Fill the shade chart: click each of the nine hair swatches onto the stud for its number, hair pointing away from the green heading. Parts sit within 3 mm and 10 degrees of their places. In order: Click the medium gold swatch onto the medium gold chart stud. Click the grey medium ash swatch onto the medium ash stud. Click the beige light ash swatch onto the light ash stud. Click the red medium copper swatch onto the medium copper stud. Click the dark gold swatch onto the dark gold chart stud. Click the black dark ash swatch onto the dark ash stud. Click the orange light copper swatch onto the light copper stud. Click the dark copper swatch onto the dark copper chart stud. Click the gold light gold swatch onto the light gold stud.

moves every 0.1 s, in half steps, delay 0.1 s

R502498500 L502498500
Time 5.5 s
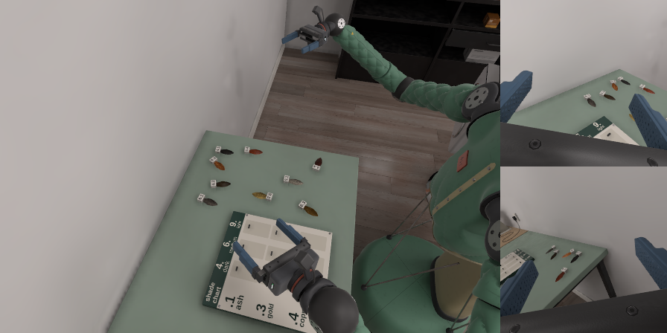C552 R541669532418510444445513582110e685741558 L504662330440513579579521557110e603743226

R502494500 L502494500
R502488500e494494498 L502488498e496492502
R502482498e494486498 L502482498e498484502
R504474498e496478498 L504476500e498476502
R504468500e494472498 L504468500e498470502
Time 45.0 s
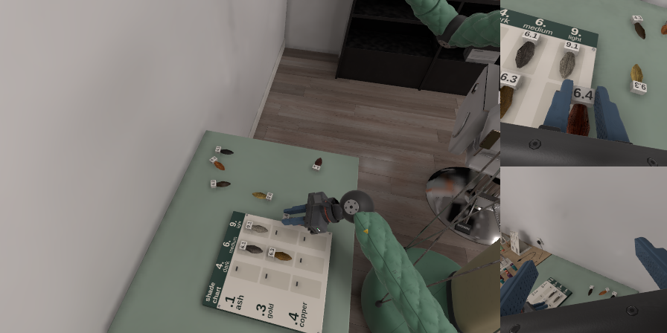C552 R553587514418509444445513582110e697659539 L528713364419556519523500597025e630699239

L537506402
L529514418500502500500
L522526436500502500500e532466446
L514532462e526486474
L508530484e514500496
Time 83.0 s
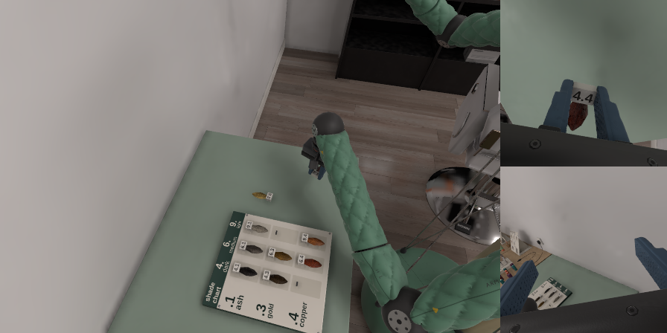C552 R553587514418510444445513582110e697659539 L553715405499600500427500569025e588694288

L479498404502534496500e433408382
L479498404502534496500e469434398
L477498402500536498500
L479498404500536500500
L477498404500536500500
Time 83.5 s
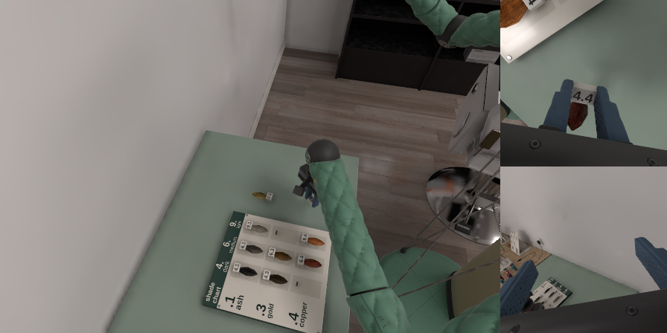C552 R553587514418509444445513582110e698659539 L547715379501600500454500589025e579676258

L477498404500536498500
L477498404500534498500
L477498404500534500500
L477498406502534500500
L477498404502536498500
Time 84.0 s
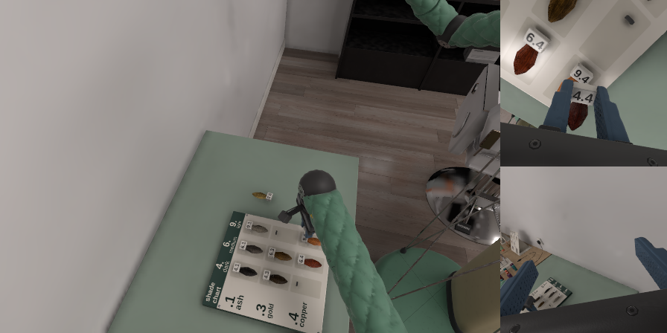C552 R553587514418510444445513582110e698659539 L540715353501600500486500599025e583662234

L479498404500534498500
L477502404500534500500e526460440
L477506406500534500500e532474446
L483516420500530500500e528480458
L486524438500522500500
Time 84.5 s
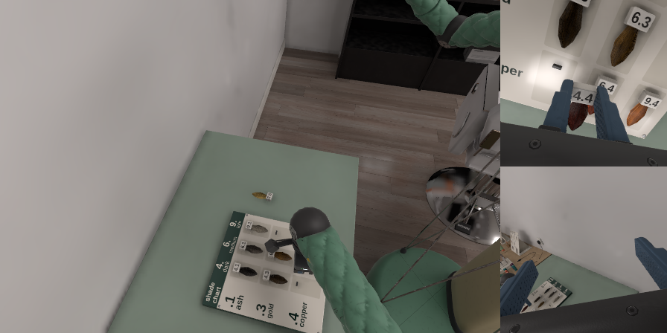C552 R553587514418510444445513582110e698659539 L534718327502600500520500598025e591651217

L490530460500514500500
L496532482
L500520494500502502500
hold
L502498498
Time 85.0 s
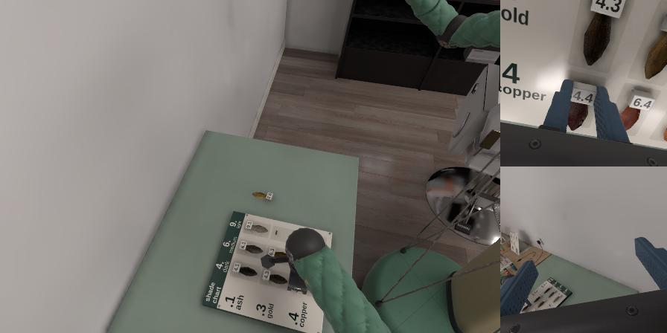C552 R553587514418510444445513582110e698659539 L532723324502600500524500597025e593650215

hold
hold
L502500500
L500504500
L500510500
L502514498
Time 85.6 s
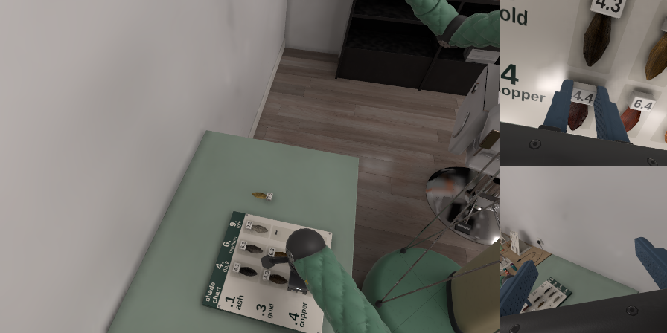C552 R553587514418510444445513582110e698659539 L532725324502600500524500597025e593651215

L502518498
L502520498
L502522498
L504518498
L504506498
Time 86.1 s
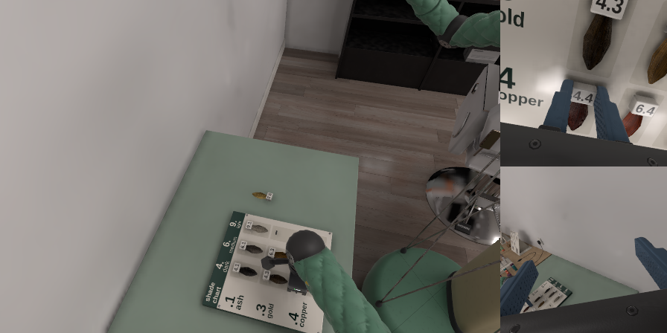C552 R554587514418509444445513582110e698659539 L532726324501600500524500597025e593651215

L504494498
L504492498
hold
L504492498500500498500
hold
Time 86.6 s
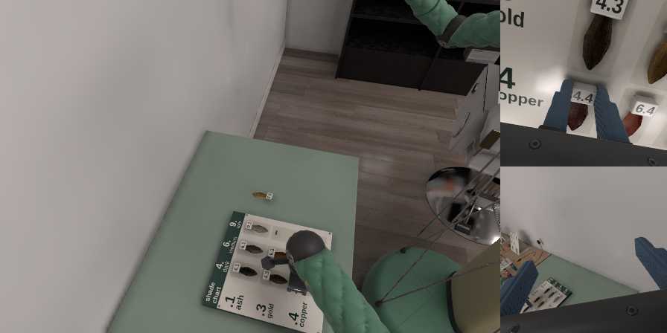C552 R553587514418510444445513583110e698659539 L532726324501600500524499597025e593651215

L504492498500500498517
hold
hold
hold
hold
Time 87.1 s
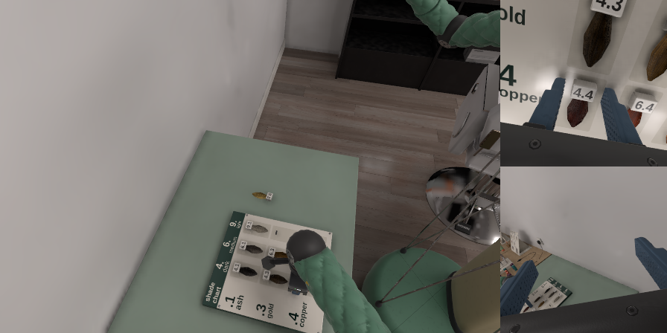C552 R553587514418510444445513582110e698659539 L533725324502600500524499597042e593651215

hold
hold
hold
hold
L502480498500500500508
L500464502500496500500
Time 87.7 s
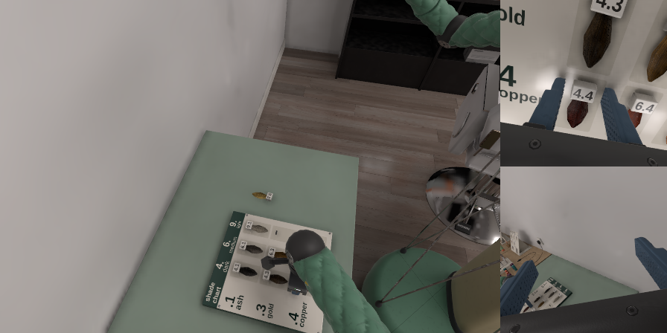C552 R553587514418510444445513582110e698659539 L533725324502600500524499597042e593650215

L494456524500472500500
L492458548498446500500
L490470562498430500500
L488484564498424500500
L488490566498424502500
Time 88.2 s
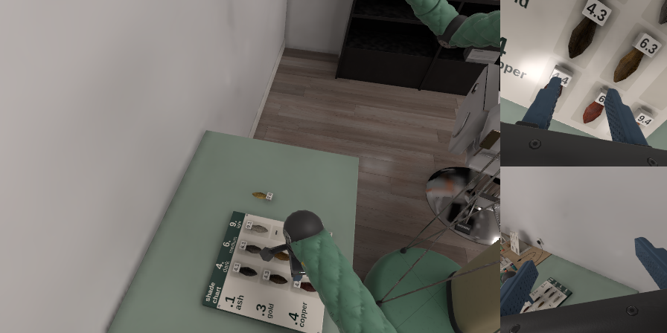C552 R553587514418510444445513582110e698659539 L530716335502600500482500598050e588657225

L488494566498424502500
L488496564500424502500
L490496564500424500500
L488496564500424500500
L488496564498424502500
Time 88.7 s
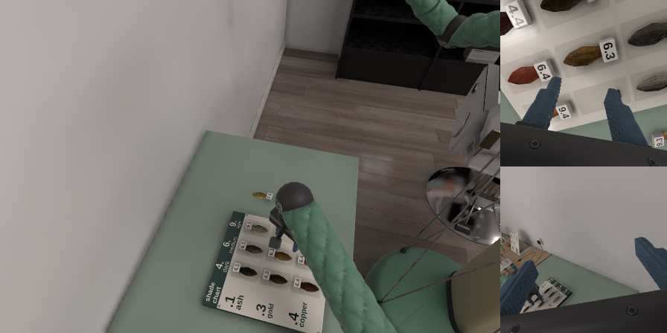C552 R553587514418510444445513582110e698659539 L526714355502600500417501555050e584671243

L488496564498422502500
L490496566500422502500e497554592
L488498566500422502500
L488496564500424500500e487530584
L488496562500424500500e477512574
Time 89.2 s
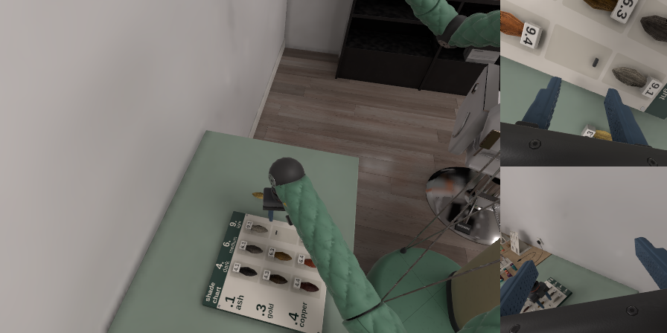C552 R553587514418510444445513582110e698659539 L523714372501600500400501492050e583683265

L488496564500424502500e471502570
L490498564500424502500e475502572
L488498564500424502500e489516584
L490508564500424502500e505530592
L490516562500428500500
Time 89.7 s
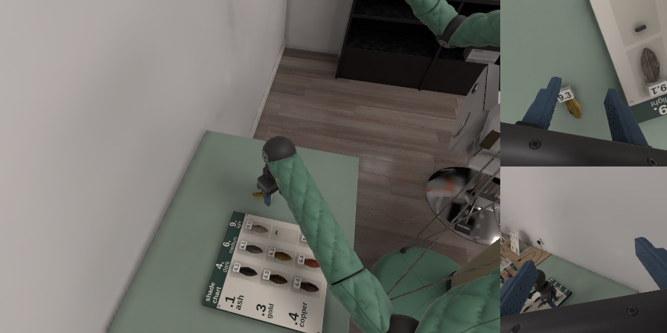C552 R553587514418510444445513582110e698659539 L519715390500600500431500428050e580687285

L492522542500448500500
L496524522500470502500
L498516506500486502500
L502504500
hold
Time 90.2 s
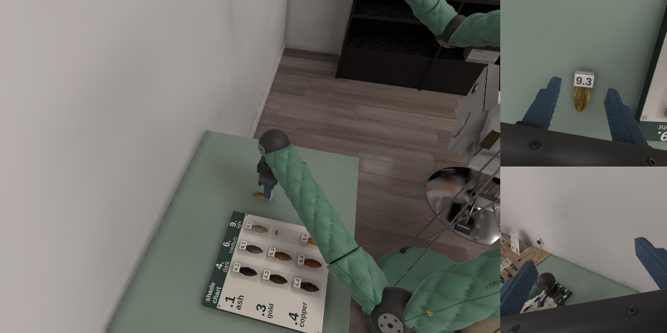C552 R553587514418510444445513582110e698659539 L517720398500600499460500408050e583692294

hold
L500510498500496500500
L498522498500490500500
L498532498502486500500
L498536496502486500500
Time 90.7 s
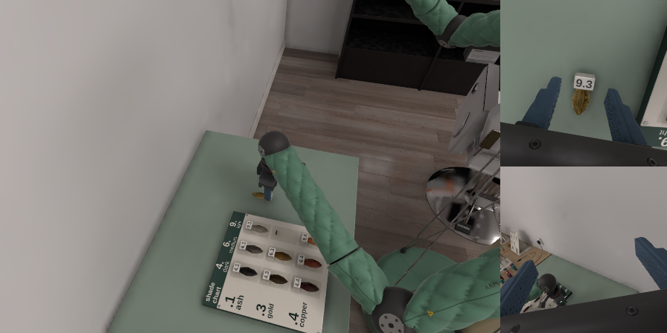C552 R553587514418510444445513582110e698659539 L517724399500600500465500407050e585693294

L500532498500492502500
L502522498
L502512498
hold
hold
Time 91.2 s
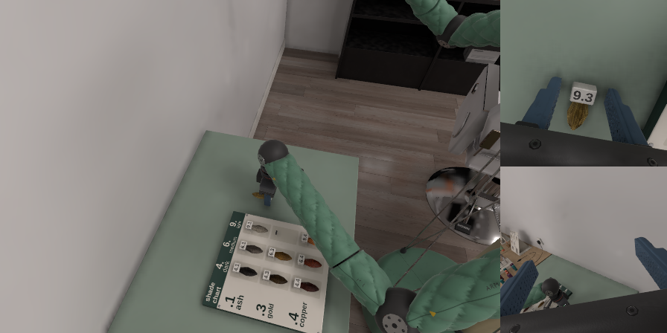C552 R553587514418510444445513582110e698659539 L517731398500600500469499405050e587695295

L502496498500500500460
L502496498500500500460
L502498498502500500460
L502498498502500500460
L502498498500500500500
hold
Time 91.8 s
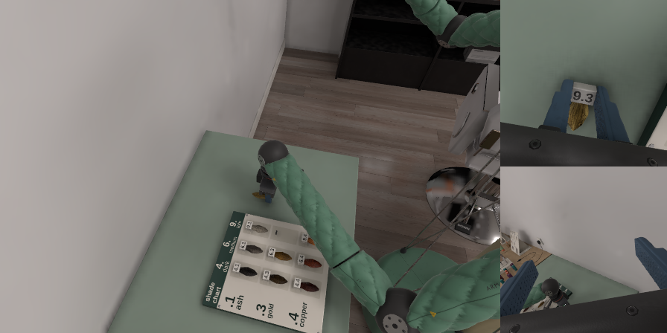C552 R553587514418510444445513582110e698659539 L517731398500600500469500405025e587695295

hold
hold
L500478498
L500460496500506500500
L502444484500530500500
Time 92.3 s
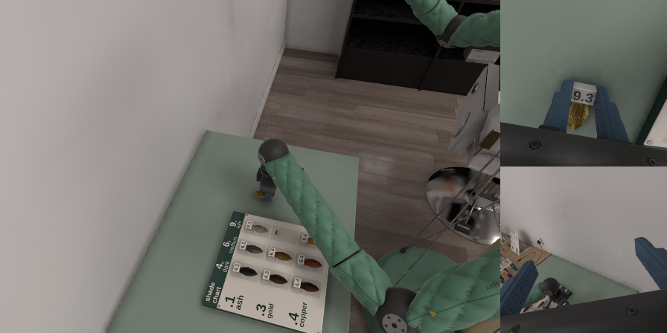C552 R553587514418510444445513582110e698659539 L517727398499600500468500405025e586694294

L504442474500558498500
L502452468500574498500
L504470466500578498500
L504480464500580500500
L504486466502582500500
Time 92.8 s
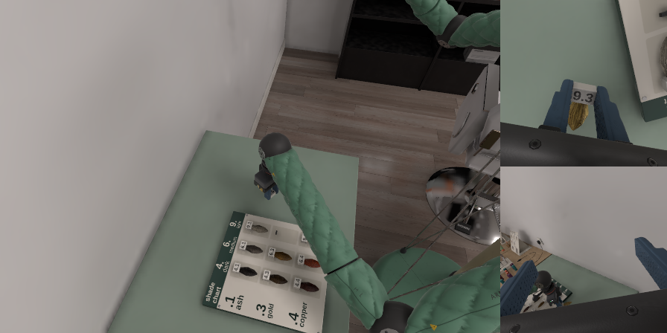C552 R553587514418510444445513582110e698659539 L518717391500600500416500445025e577684281

L504490466502580498500
L504492466500580498500
L504492466500580500500
L504494466500580500500
L504496466502578498500
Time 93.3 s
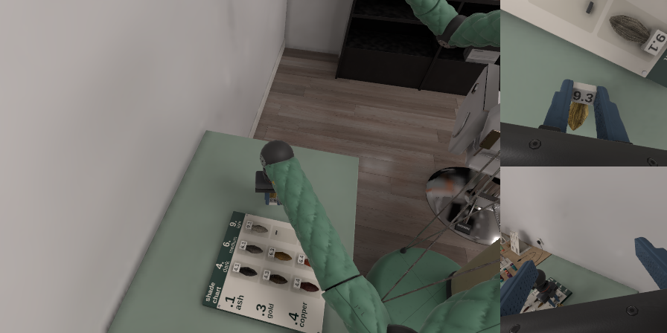C552 R553587514418510444445513582110e698659539 L518715382500600500402500519025e572673268

L504498466502578498500
L504498466500580500500
L504498466500582500500
L504500466502582500500
L504502466502580498500
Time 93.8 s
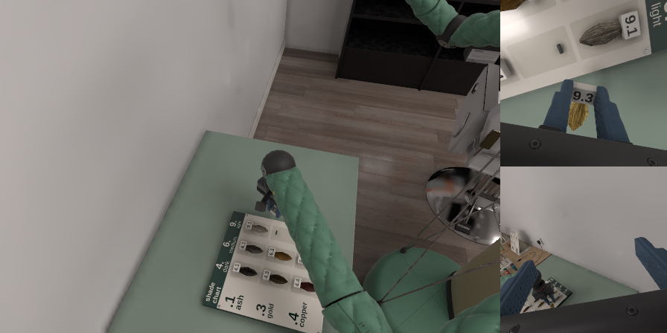C552 R553587514418510444445513582110e698659539 L519716372501600500448500586025e569663257

L504504466502580498500
L504506466502580500500
L504512466502580500500
L504518468502576500500
L502524478500552500500
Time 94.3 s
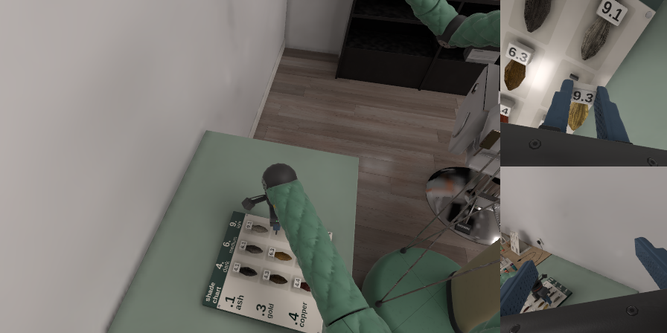C552 R553587514418510444445513582110e698659539 L520720364502600500518499598025e568655248

L504528488500528500500
L504520494500512500500
hold
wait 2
L500500498
L500504498
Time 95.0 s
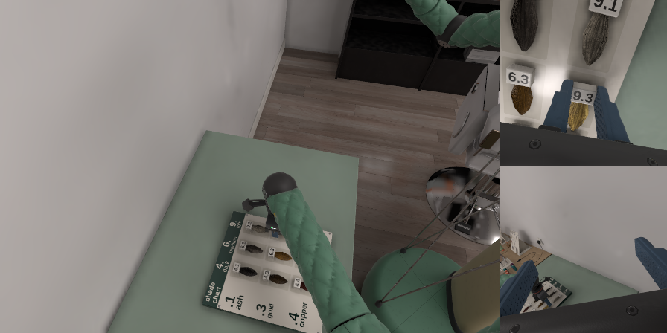C552 R553587514418510444445513582110e698659539 L520723363502600500526500597025e569655247

L500510498
L500514498
L500518498
L502518498
L502520498
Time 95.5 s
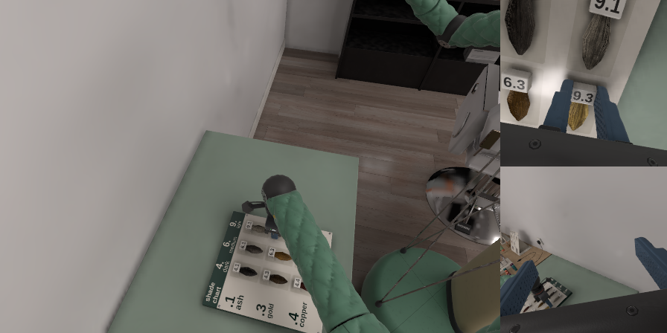C552 R553587514418509444445513582110e698659539 L520726363502600500526500597025e569656248

L500516498
L500506498
L502494498
L502490498
hold
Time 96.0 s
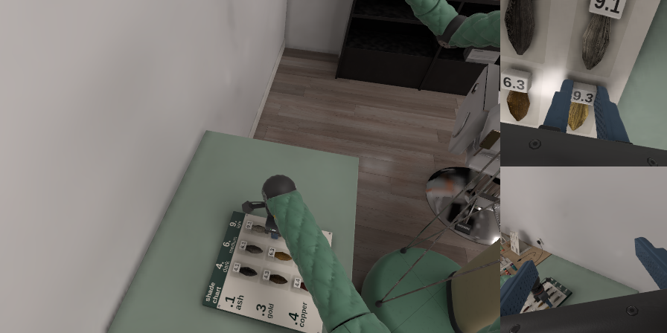C552 R553587514418510444445514582110e697659539 L520726363502600500526500597025e569656248

hold
hold
L500490498500502500517
hold
hold
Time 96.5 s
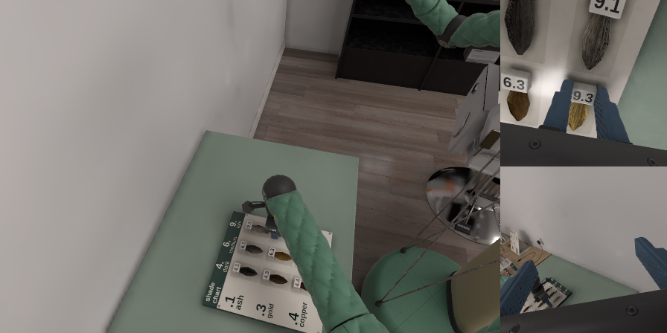C552 R553587514418510444445513582110e698659539 L520725363501600500526500597042e569656248

hold
hold
L502500498
hold
hold
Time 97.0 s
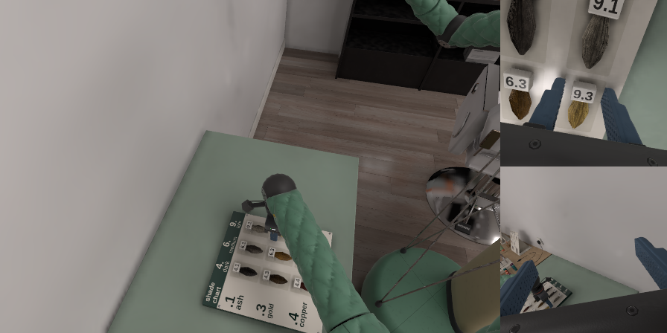C552 R553587514418510444445513582110e698659539 L520725363502600500526500596042e569655248

hold
L502480498502500500508
L500458492
L496438470
L492428444
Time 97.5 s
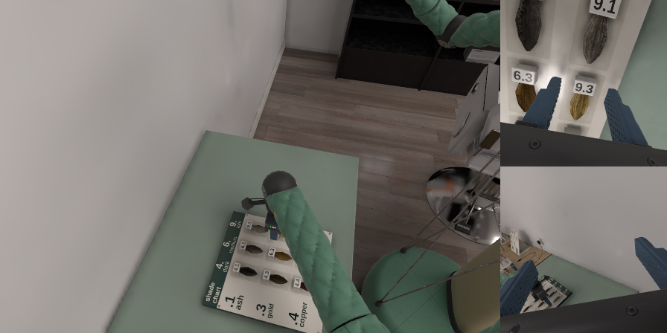C552 R553587514418510444445513582110e698659539 L519715359502600500526499596050e569652244

L487440418
L483460402
L483474392
L483480390
L481482392
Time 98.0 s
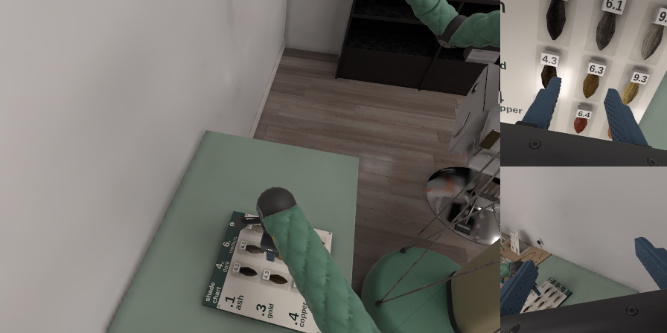C552 R553587514418510444445513582110e698659539 L514707332502600501526499596050e576641225

L483482394
L483482392
L483482394
L483482396
L483482400
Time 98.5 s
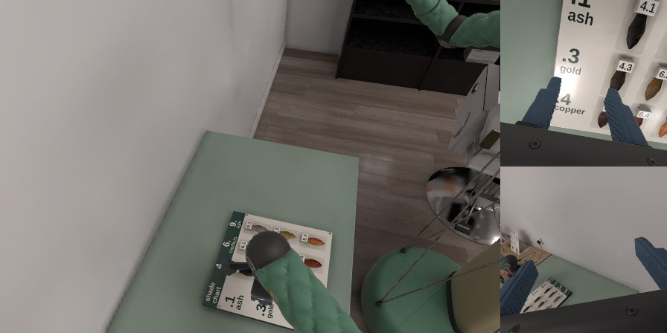C552 R553587514418510444445513582110e698659539 L509703306502600501526499596050e588629208

L487486422
L492490450
L498494474
hold
hold
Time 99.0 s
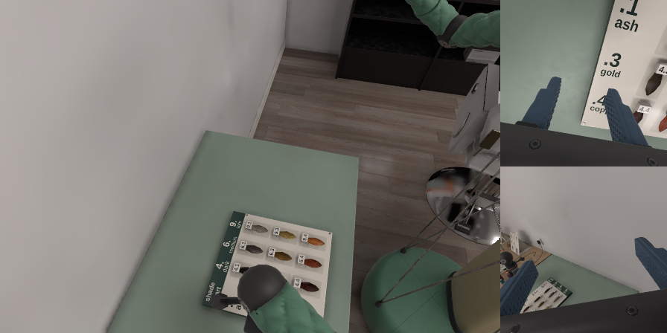C552 R553587513418510444445513583110e698659539 L507701294502600501526499596050e592624203

hold
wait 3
L502498502
hold
hold
hold
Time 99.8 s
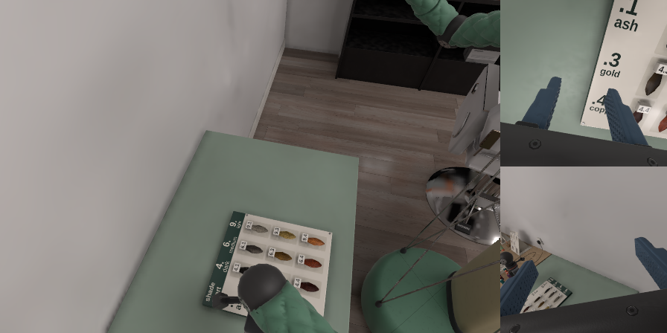C552 R553587513418510444445513582110e698659539 L507701294502600501526499596050e592625203

hold
hold
hold
hold
hold
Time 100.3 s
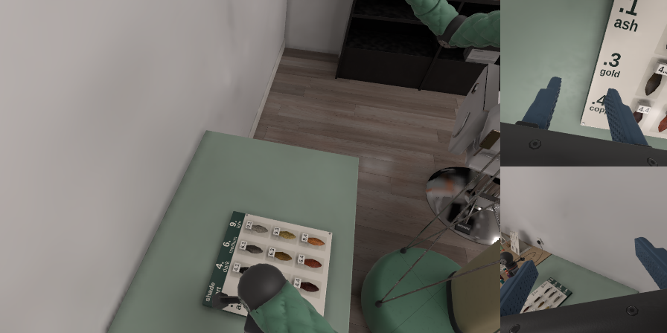C552 R553587513418510444445513582110e698659539 L507701294502600501526499596050e592624203

hold
